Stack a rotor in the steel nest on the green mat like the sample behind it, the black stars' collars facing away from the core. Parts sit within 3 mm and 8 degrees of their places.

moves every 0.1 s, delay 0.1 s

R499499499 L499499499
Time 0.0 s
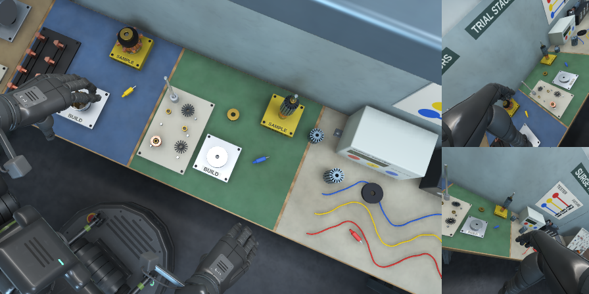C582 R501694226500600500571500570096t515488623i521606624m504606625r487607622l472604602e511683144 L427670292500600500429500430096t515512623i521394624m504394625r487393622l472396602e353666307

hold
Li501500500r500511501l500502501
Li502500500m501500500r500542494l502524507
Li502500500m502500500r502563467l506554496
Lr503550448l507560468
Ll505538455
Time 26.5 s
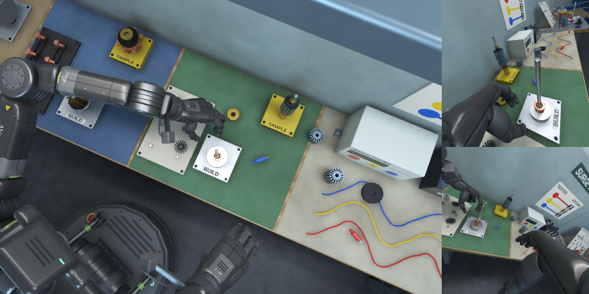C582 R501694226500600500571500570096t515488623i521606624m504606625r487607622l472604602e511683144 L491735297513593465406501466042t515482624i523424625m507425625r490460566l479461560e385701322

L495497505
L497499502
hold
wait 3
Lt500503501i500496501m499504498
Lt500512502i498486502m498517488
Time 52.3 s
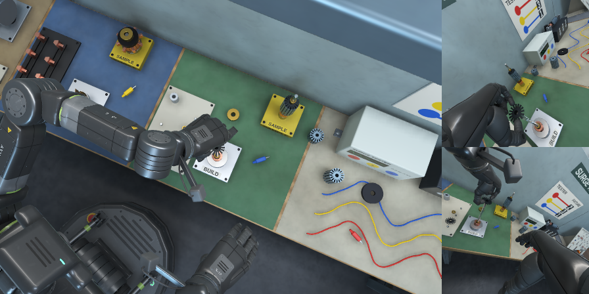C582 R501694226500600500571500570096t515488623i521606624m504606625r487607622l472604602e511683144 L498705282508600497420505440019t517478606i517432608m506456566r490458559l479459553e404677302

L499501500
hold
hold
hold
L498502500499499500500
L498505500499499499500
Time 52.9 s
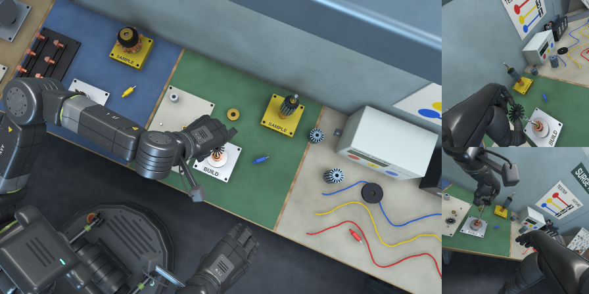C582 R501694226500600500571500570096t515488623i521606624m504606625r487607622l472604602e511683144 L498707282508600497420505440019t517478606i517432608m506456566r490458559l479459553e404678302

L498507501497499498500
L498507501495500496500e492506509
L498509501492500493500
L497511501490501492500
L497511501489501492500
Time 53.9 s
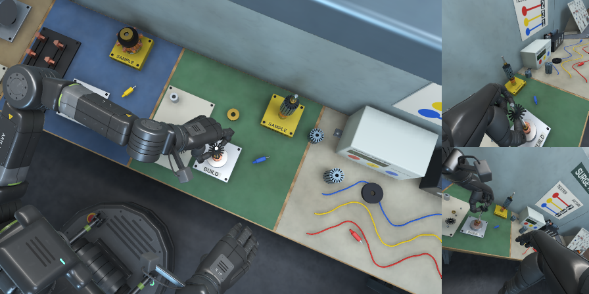C582 R501694226500600500571500570096t515488623i521606624m504606625r487607622l472604602e511683144 L498718282524594476421505439019t517478606i517432608m506456566r490458559l479459553e396689313

L499535500e501515505
L499533500e501513504
L499525500
L498519500
L499511500
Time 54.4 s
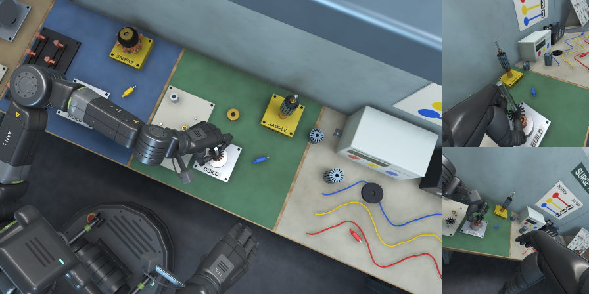C582 R501694226500600500571500570096t515488623i521606624m504606625r487607622l472604602e511683144 L498733282524594476421505439019t517478606i517432608m506456566r490458559l479459553e396696316

L499507500
L499503500
hold
hold
hold
Rr500499500
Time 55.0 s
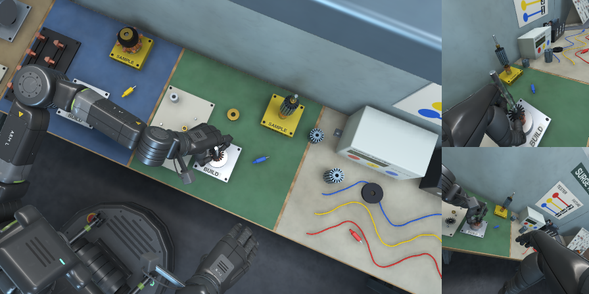C582 R501694226500600500571500570096t515488623i521606624m504606625r487607622l472604602e511683144 L498738282524594476421505439019t517478606i517432608m506456566r490458559l479459553e396698316

Ri501500500m501500500r500480501l501492504
Ri502500500m502500500r501448487l503463506
Ri502500500r502438457l507439486
Rr502460447l506448460
Rr502487462l504475456
Rr501499488l501496474
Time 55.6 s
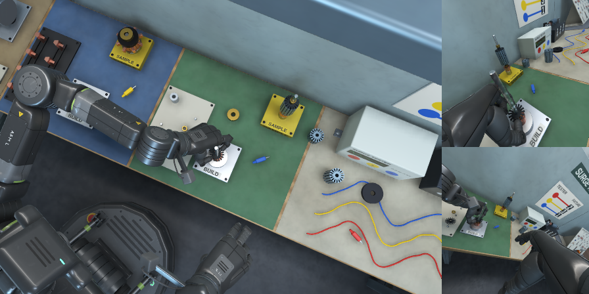C582 R501694226500600500571500570096t515488623i523605624m506606625r489541582l478542589e511683144 L498738282524594476421505439019t517478606i517432608m506456566r490458559l479459553e396698316

Rr500500498
Rr500500498 Lt499499500i500503499
Rl500500498 Lt500499500i500501500
Rr500500498 Lt500501500i500499500
Rr500500498l500500498 Lt500502500i500498500
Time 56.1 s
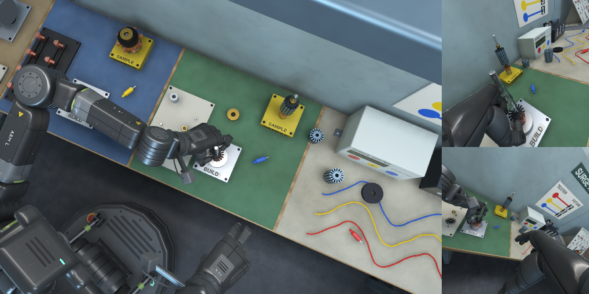C582 R501694226500600500571500570096t515488623i523606624m506606625r490540568l479538563e511683144 L498738282524594476421505439019t517478607i517432608m506456566r490458559l479459553e396698316

Lt500503500i500498500
Rl500500499 Lt499506501i499492500m500500503r500500502l500500502
Li499492500m500500505r500500503l500502503
Lt499503500m500500506r500500503
Lm500500505l501501504
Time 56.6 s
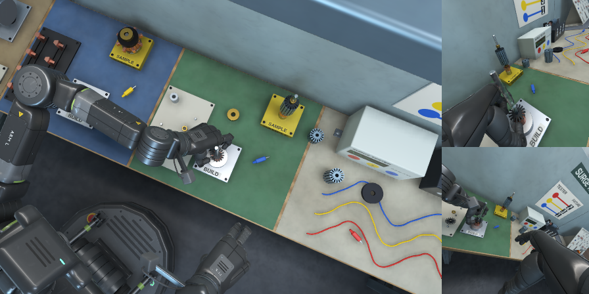C582 R501694226500600500571500570096t515488623i523606624m506606625r490540566l479539560e511683144 L498738282524594476421505439029t516484608i516424608m506456569r490459561l478460555e396698316

Lr500500502l500500503
Rt500503501i500494501m500497500 Ll500500502
R501500501t500508501i500489501m500492500 L497497501r500500502l500500501
R505502503501501500500t500512501i501486501m500488500 L495494504
R512505506502501501500t500511500i501488500m500488500 L492490509r500501501
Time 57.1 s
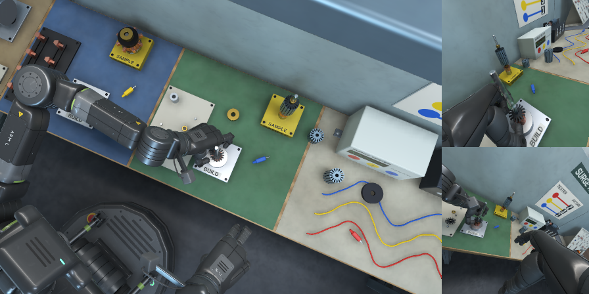C582 R501694226500600500571500570096t515489624i523601625m506604625r490540566l479539560e511683144 L498738282524594476421505439030t516485607i516422608m506456574r490459564l478461559e396698317

R518508509502502502500t500511500i500489500m500488500 L488489513t500497500i500503500r500501501
R525511512503503502500t500512500i500496500m500488500 L482492515499500500500t501492499i501509500r500501501
R531514516504503502500t500507500i500496500m501495500 L476499515499501501500t501491500i500506500
R537517518504503503500t500505500i500496500m501495500 L471507511499502502500t500497499i500503499m500500499r500500499l500500499e473503510
R542519520504504503500t500503500i500498500m500498500l500500499 L467514507499502502500t500502500i500502500m500500501r500500501l501500500
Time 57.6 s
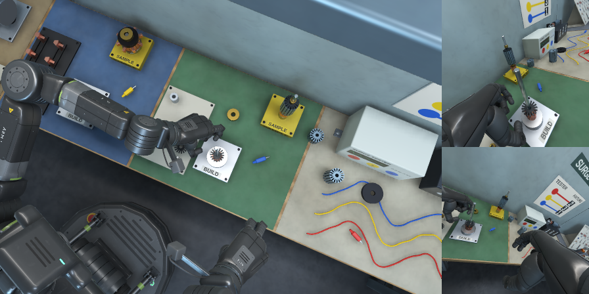C582 R512699231497600504573500568060t515509624i524585626m506584625r490540566l479539560e513688144 L491735288524594475421504439020t516478607i517429608m506456574r490460566l478461559e388698320

R543520521505504503500t500513499i499494499m500493499r500501498l501501498e506513505 L465517504499502501500t501500500i501504500m500500501r500500501
R543521521506504503500t500501500i500499500m500499500r500501500l500500499e506512508 L465518504499502501500l500500501
R543520521506505503500r500500501e506512509 L470514504499502502500t500496500i500503500
R543519521505505503500l500500501e506510513 L477511503t500495500
R544520521505504503500t500498500e506509516 L484508501499501501500t500498499i500502499m500500499r500500499l500500499
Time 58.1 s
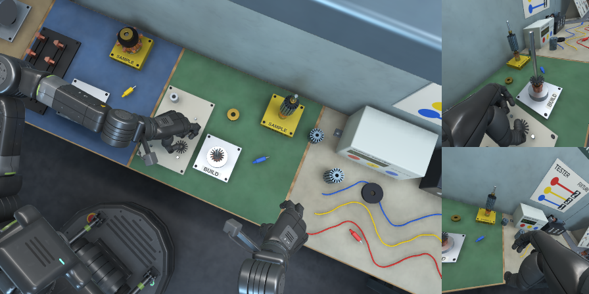C582 R534710242490599513578499562051t515514624i524581625m507581625r490541566l478539559e516695147 L475742291521594473419501442017t517477607i517433608m506456574r490460566l479461560e373702325

R544520521505504503500 L490505501i500501500m500500499l501500500
R543520521506504503500 L495501500i500501500
R543520521506504503500 Lt500498499i500503499m500500498r500500498l500499498
R544520521505505503500 Lt500500501i500500499m500500501r500500501l500499500
R543520521505505503500 L499499500t501499501i500499500r500500501l500500501
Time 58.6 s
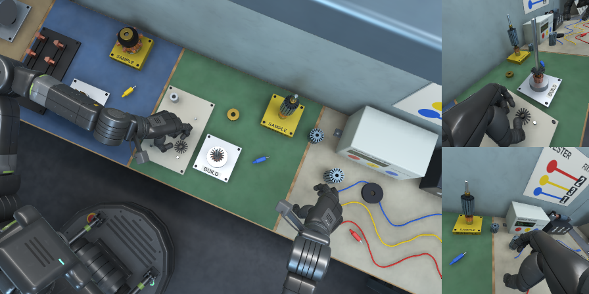C582 R557721253485596522582500557054t515512624i524581626m507582625r490540566l479539560e519700157 L471745292520594472418500443013t517474606i517435607m506457573r490460565l479461559e368704325

R539518520505504503500 Lt500500501
R534516518505503502500
R528512515504503501500
R521509512503503501500
R515505508502502501500
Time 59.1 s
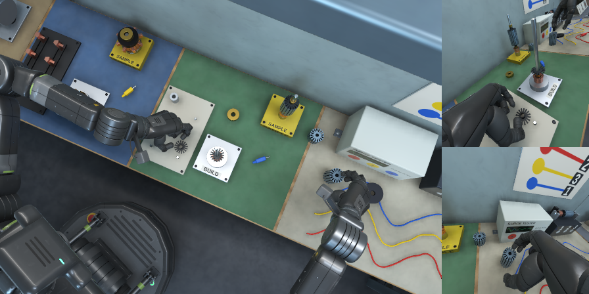C582 R576731262482594530586500551054t515512624i524581626m507582625r490540566l479539560e520705171 L471745292520594472418500443013t517473607i518434607m506457574r490460566l479461560e368704325

R508502505502501500500
R503500502
hold
hold
hold
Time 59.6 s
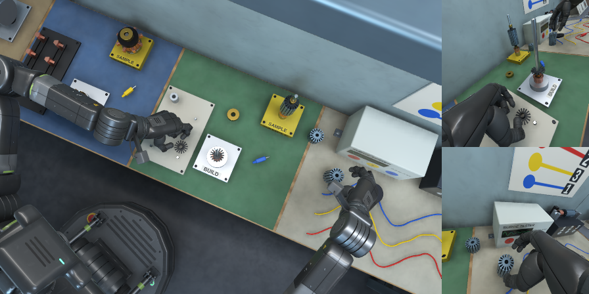C582 R581733265482593533587499550054t515512624i524581626m507582625r490540566l479539560e520706177 L471745292520594472418500443013t517473607i518434607m506457574r490460566l479461560e368704325

hold
hold
R497497499
R497496499
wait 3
R497502502
R496506504500500501500
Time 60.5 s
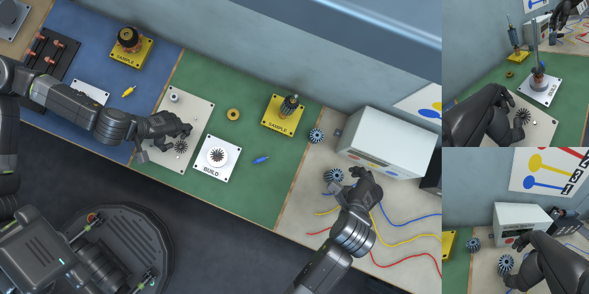C582 R581732265482593533587499550054t515512624i524581626m507582625r490540566l479539560e520706176 L471745292520594472418500443013t517473607i518434607m506457574r490460566l479461560e368704325

R496513506
R496519506
R497521504
R498519501
R499513499
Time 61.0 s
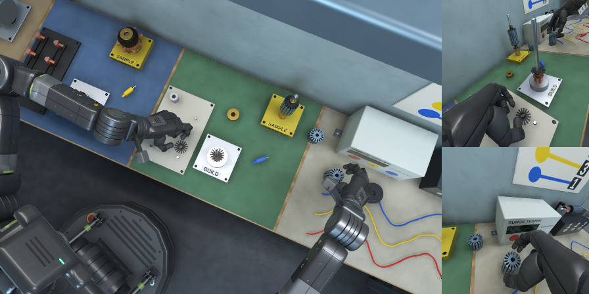C582 R580740267481593532587500550054t515512624i524581626m507582625r490540566l479539560e520709177 L471745292520594472418500443013t517473607i518434607m506457574r490460566l479461560e368704325

R499508499
R499503499
hold
hold
Rt500503500i500497500m500497500
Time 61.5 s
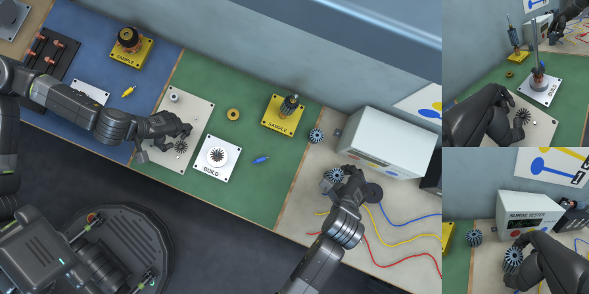C582 R580745267481593533587500550054t515512624i524581626m507582625r490540566l479539560e521711176 L471745292520594472418500443013t517473607i518434607m506457574r490460566l479461560e368704325

Rt500505500i500495500m500495500
Rt500505500i500495500m500495500
Rt500504500i500495500m500495500
Rt500504500i500494500m500495500
Rt500504500i500494500m500495500
Rt500504500i500494500m500495500
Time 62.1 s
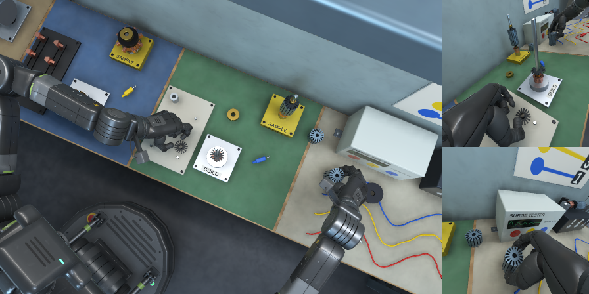C582 R580744267481593533587500550042t515518624i524574626m506575625r490540566l479539560e521711176 L471745292520594472418500443013t517473607i518434607m506457574r490460566l479461560e368704325

Rt500504500i500499500m500495500
Rt500499500m500495500
Rt500505499i499495499m500498499
R498499500t501514497i499490498m500494498r500500497l500500498
Rt501520496i499489498m499493497l501500497
R498498500r500500497
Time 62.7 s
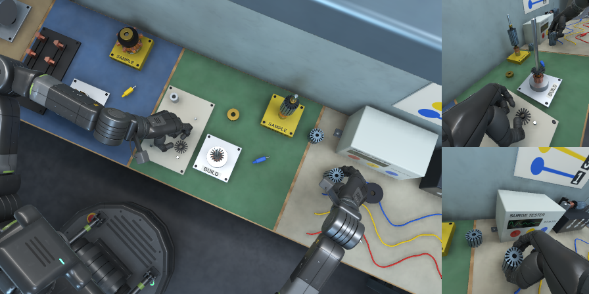C582 R580744267481593533587500550034t515521624i524570626m507569625r490540566l479539559e521711176 L471745292520594472418500443013t517473607i518434607m506457574r490460566l479461560e368704325

R498494500t502520495i499488497m500492497r500500497l501501497
R498489500m500491497r500500497
R497478500t503521495i498487497r500500497l500500498
R494469500t503523493i498486496m500489496r500500497l500500498
R484465500500499500500t504526493i498485496m500488496l500500498
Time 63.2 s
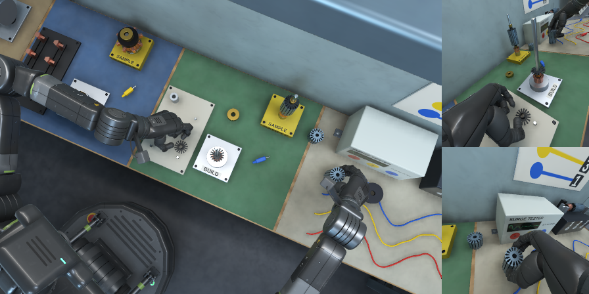C582 R580740267481593533587500550032t514522624i524570626m506569625r490540560l479540555e521710176 L471745292519594472418500443013t517473607i518434607m506457574r490460566l479461560e368704325

R472467501500497500500r500501497l500501498e499484493
R461470503500496500500l500501498e499484488
R454471504500496500500t504526492
R449469505500496500500i497485496r499501499l500501499
R449469504500496500500
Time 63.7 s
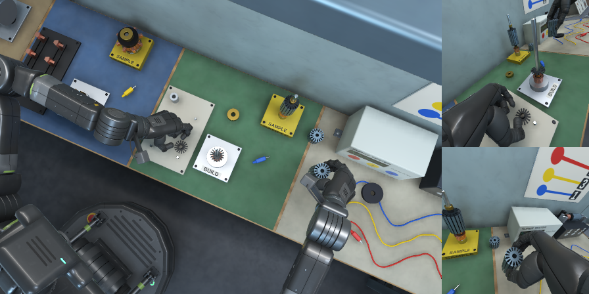C582 R563725269480593531584500554032t515522624i525569626m507568625r490541557l478541552e520702171 L471745292520594472418500443013t517473607i518434607m506457574r490460566l479461560e368704325

R448470505500495500500
R449471505500495500500r500502499
R448470505500495501500
R448469504500496501500
R448469504500495500500
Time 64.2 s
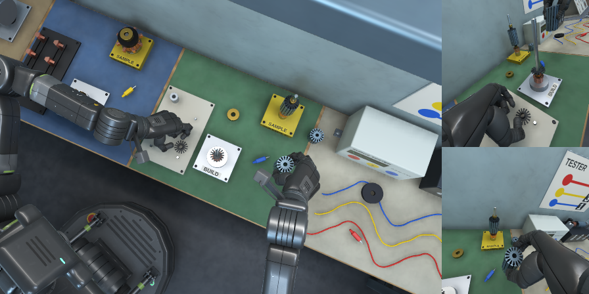C582 R537711272477593530580500560032t515522624i524570626m507568625r490543556l478542551e518695168 L471745292520594472418500443013t517473607i518434607m506457574r490460566l479461560e368704325

R449470505500495500500
R451471505500496500500e492480511
R455474504500496500500e492482510
R462477503500496500500e492483509
R471482502e494489509
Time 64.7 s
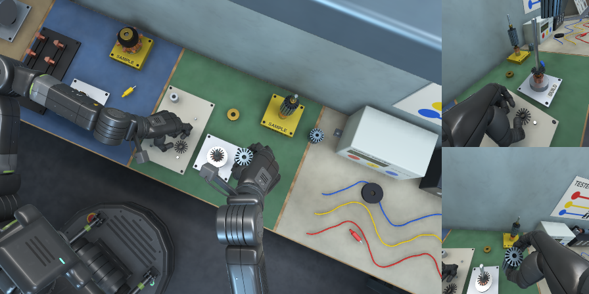C582 R512698274476593528575500566032t515522624i524570626m507568625r490543556l478542551e515686171 L470745292520594472418500443013t517473607i518434607m506457574r490460566l479461560e368704325

R480486501500498501500e496493507
R487491500
R494494499
R497496499
hold
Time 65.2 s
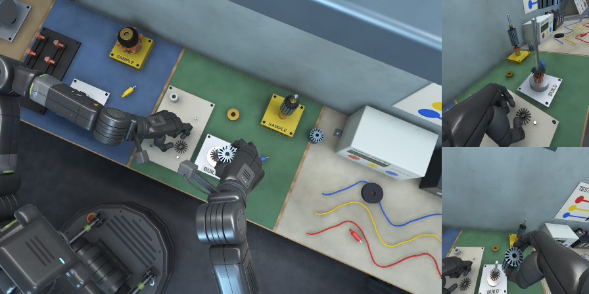C582 R505693275474593527574500568032t515522624i524570626m507568625r490543556l478542551e513682174 L471745292520594472418500443013t517473607i518434607m506457574r490460566l479461560e368704325

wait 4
R500499499
hold
hold
hold
R497497500
R495497503
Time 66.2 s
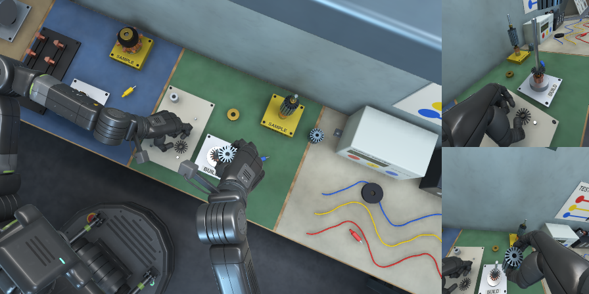C582 R505694275474593527573501568032t515522624i524570626m507568625r490543556l478542551e513683174 L471745292520594472418500443013t517473607i518434607m506457574r490460566l479461560e368704325

R491498506500501500500
R489498508
R489499509500502499500
R489498509
R491498507
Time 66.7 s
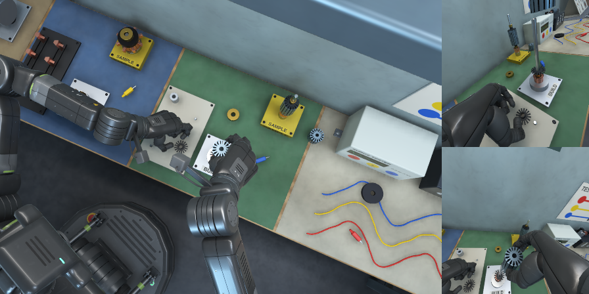C582 R502694278474593527574501567032t515522624i524570626m507568625r490543556l478542551e512681177 L471745292520594472418500443013t517473607i518434607m506457574r490460566l479461560e368704325

R493498505
R497500502
R499502500
R500503499
R499503499
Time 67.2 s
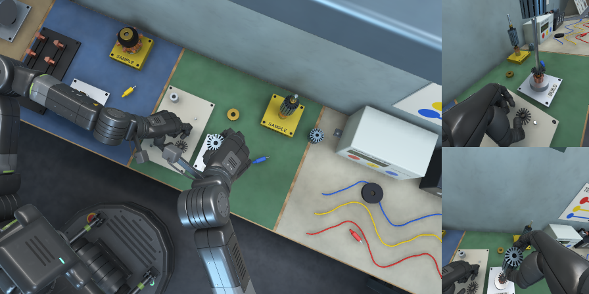C582 R499695281475593528575500566032t515522624i524570626m507568625r490543556l478542551e511681180 L470745292520594472418500443013t517473607i518434607m506457574r490460566l479461560e368704325

R499502499
R499501498
R500500498
hold
hold
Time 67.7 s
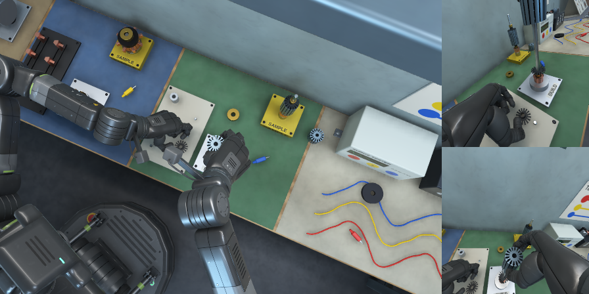C582 R499697281475593528575500566032t515522624i524570626m507568625r490543556l478542551e512682179 L470745292520594472418500443013t517473607i518434607m506457574r490460566l479461560e368704325

hold
R499501499
R499506499
R499515499500501501500
R499524499
R499533500e507514496
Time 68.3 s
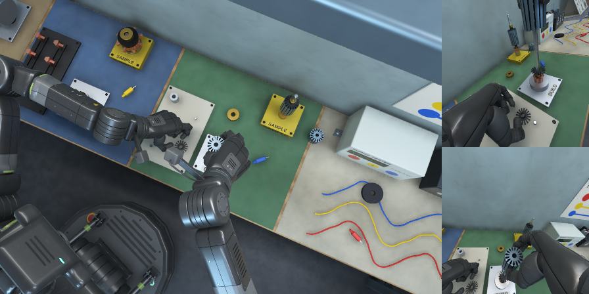C582 R499700281475593528575500566032t515522624i524570626m507568625r490543556l478542551e513683179 L470745292520594472418500443013t517473607i518434607m506457574r490460566l479461560e368704325

R500538500e508516494
R500538499e507515495
R499532499
R499524499
R499515499
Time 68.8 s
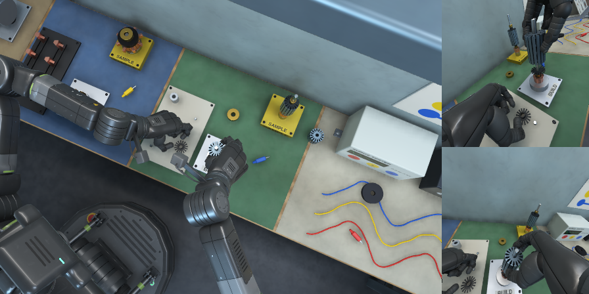C582 R499719281475593528575501566032t515522624i524570626m507568625r490543556l478542551e516690177 L471745292520594472418500443013t517473607i518434607m506457574r490460566l479461560e368704325

R499509499501500500500
R499506499
hold
hold
hold
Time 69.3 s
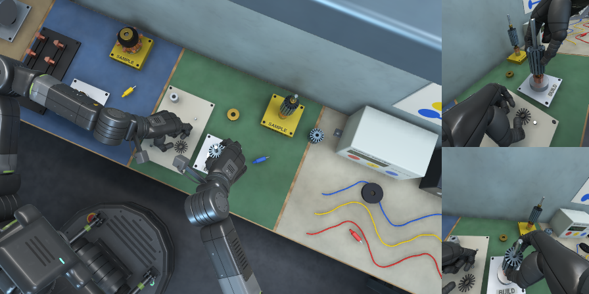C582 R499726281475592529575500566032t515522624i524570626m507568625r490543556l478542551e517693176 L470745292520594472418500443013t517473607i518434607m506457574r490460566l479461560e368704325

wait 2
R499499499t502513497i499492498m499494498
Rt499500500i500499500m500499500
Rt500499500i500501500m500501500
Rt500499500i500502500m501502500
Rt501499500i500502500m500502500
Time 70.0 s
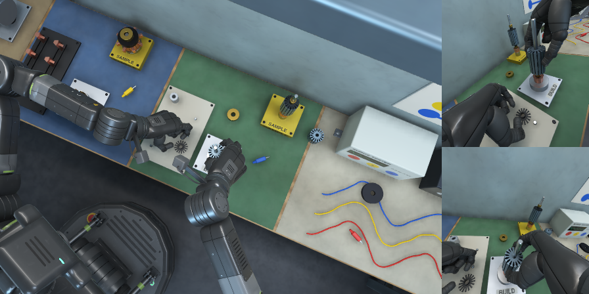C582 R499725281475592529575500566035t514520624i524571626m506570626r490543556l478542551e517693176 L470745292520594472418500443013t517473607i518434607m506457574r490460566l479461560e368704325

Rt501498500i500503500m500503500
Rt501493500i500508500m500508500r500498504l501498502
Rt500493500i500509500m500510500r500499503l501497503
Rr500498507l500498505
hold
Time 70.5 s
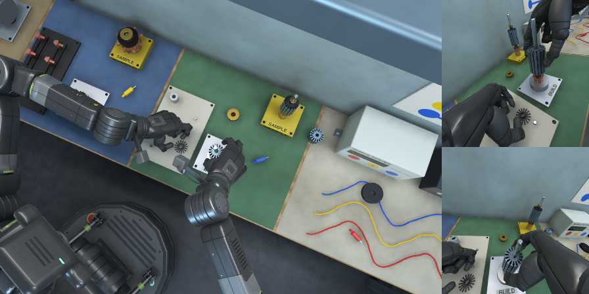C582 R499725281475592529575500566051t515513625i524580626m506580626r490542559l479539554e517693176 L470745292520594472418500443013t517473607i518434607m506457574r490460566l479461560e368704325

Rr500500504l500500503
Rr500500502
R500497498r500500502l501500502
R502494497 L500498499500501500500
R506490492l500500502
R512487486r500499501l500500501
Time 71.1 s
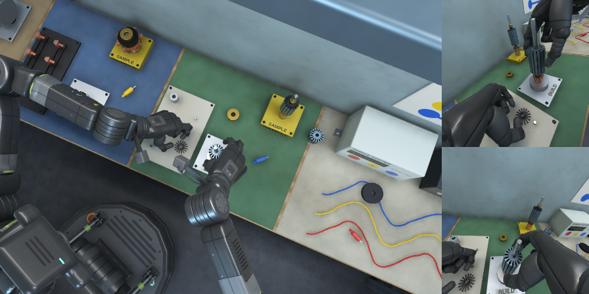C582 R499725281475592529575500566054t515512624i524582626m506581626r490541565l479539558e517693176 L471745292519594471418500443013t517473607i518434607m506457574r490460566l479461560e368704325

R518482479
R523477474
R527471471 L499499499
R530467470
R531465470
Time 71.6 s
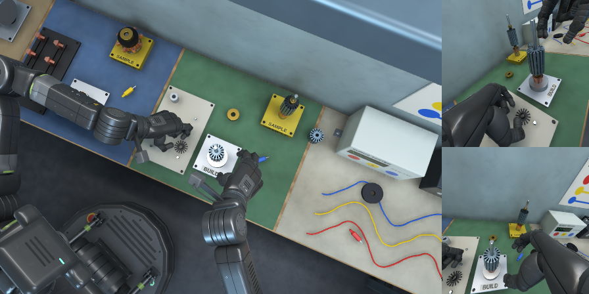C582 R509716271475592529575500566054t515512624i524582626m506581626r490540566l479539559e518693165 L471745292519594471418500443013t517473607i518434607m506457574r490460566l479461560e368704325

R529467472e497495481
R525470475
R520475479
R514482485
R509488490
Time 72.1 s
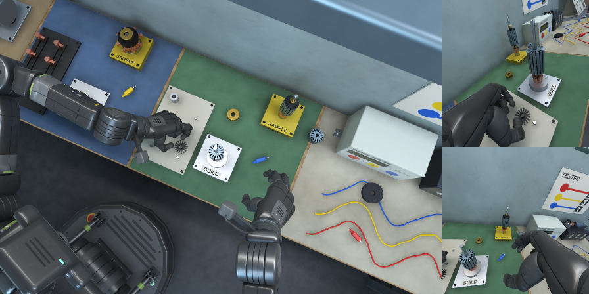C582 R523700257474592529575500566054t515512624i524582626m506581626r490540566l479539559e517691156 L471745292519594471418500443013t517473607i518434607m506457574r490460566l479461560e368704325

R504492495
hold
hold
hold
hold
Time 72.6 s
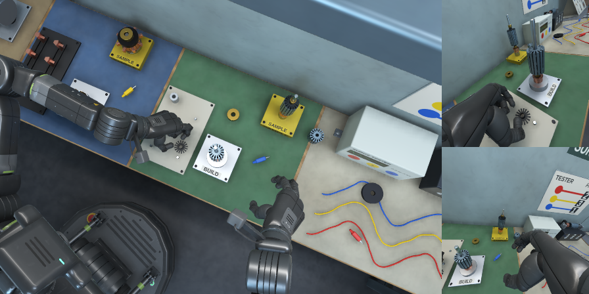C582 R526697254475592529575500566054t515512624i524582626m506581626r490540566l479539559e516691155 L471745292519594471418500443013t517473607i518434607m506457574r490460566l479461560e368704325

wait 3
L500501498
R499499500 L501504497
L502510495501499500500
L503514495
L502515496
L501512498
